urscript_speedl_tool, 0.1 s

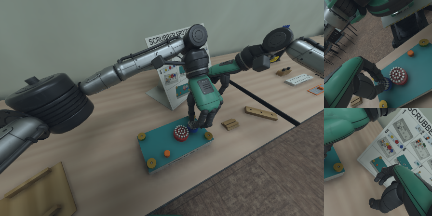R 195 274 353, 0 100 0, -83 0 55, 42, tips 15 18 125, 24 75 126, 6 75 125, -10 40 66, -22 39 59. L 104 277 209, 0 100 0, -41 0 91, 11, tips 15 -34 124, 23 -60 126, 6 -60 125, -10 -40 66, -21 -39 60. Base. Head 0 26. Camera 369, 0 72 69, 100 0 0

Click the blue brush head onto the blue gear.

speedl(in_tool([0.000, 0.000, 0.000, 0.00, 0.00, 0.00]), a=5) # right
rq_move(143) # right
set_thumb([0.000, 0.000, 0.000]) # right
set_index([0.000, 0.000, 0.000]) # right
set_middle([0.000, 0.000, 0.000]) # right
set_ring([0.000, 0.000, 0.000]) # right
set_little([0.000, 0.000, 0.000]) # right
speedl(in_tool([-0.001, 0.002, 0.047, 0.00, 0.00, 0.00]), a=5) # left
rq_move(226) # left
set_thumb([0.000, 0.000, 0.000]) # left
set_index([0.000, 0.000, 0.000]) # left
set_middle([0.000, 0.000, 0.000]) # left
set_ring([0.000, 0.000, 0.000]) # left
set_little([0.000, 0.000, 0.000]) # left
set_base([0.000, 0.000, 0.00])
set_head([0.00, 0.00])
